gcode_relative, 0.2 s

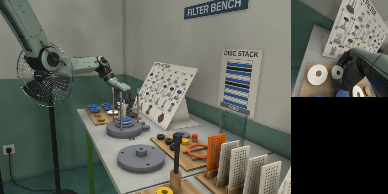R 378 515 21, 0 0 -100, 100 0 0, 51, tips 20 19 149, 31 89 150, 8 90 150, -13 48 80. Base. Camera 657 -651 353, -13 97 -23, 99 13 1

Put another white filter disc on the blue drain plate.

G91 G1 X0.1 Y-1.9 Z21.0 A0.0 B0.0 C0.0 S34.0
M100 (thumb) 0.9 8.3 -1.5
M100 (index) -0.9 -3.8 -0.9
M100 (middle) 0.0 -3.4 -1.2
M100 (ring) 0.0 0.3 -2.8
